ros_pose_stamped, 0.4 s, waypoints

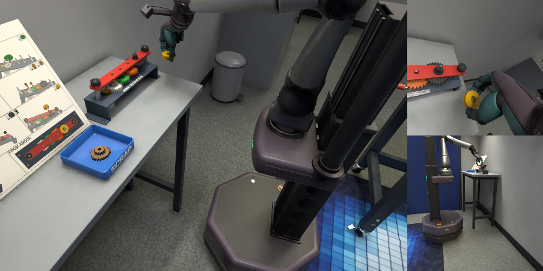R 506 -46 939, -1 -1 -100, 59 -81 0, 33, tips 15 22 124, 24 70 125, 6 69 125, -10 42 56, -22 42 51. Base. Camera 230 742 1357, 11 -73 -68, -96 -25 10
pose: {position: {x: 0.5056, y: -0.0458, z: 0.9393}, orientation: {x: 0.951, y: 0.310, z: -0.003, w: 0.002}}
gripper: {position: 0.0328}
thumb: {thumb_x: 0.0149, thumb_y: 0.0217, thumb_z: 0.1242}
index: {index_x: 0.0242, index_y: 0.0701, index_z: 0.1253}
middle: {middle_x: 0.0058, middle_y: 0.0689, middle_z: 0.1251}
ring: {ring_x: -0.0097, ring_y: 0.0423, ring_z: 0.0560}
little: {little_x: -0.0218, little_y: 0.0420, little_z: 0.0511}
base: {forward: 0.0000, left: 0.0000, turn_left: 0.000}

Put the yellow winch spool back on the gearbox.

pose: {position: {x: 0.5208, y: -0.0327, z: 0.9706}, orientation: {x: 0.880, y: 0.475, z: -0.006, w: 0.001}}
gripper: {position: 0.0179}
thumb: {thumb_x: 0.0160, thumb_y: 0.0349, thumb_z: 0.1221}
index: {index_x: 0.0234, index_y: 0.0637, index_z: 0.1243}
middle: {middle_x: 0.0058, middle_y: 0.0633, middle_z: 0.1233}
ring: {ring_x: -0.0107, ring_y: 0.0430, ring_z: 0.0552}
little: {little_x: -0.0214, little_y: 0.0419, little_z: 0.0514}
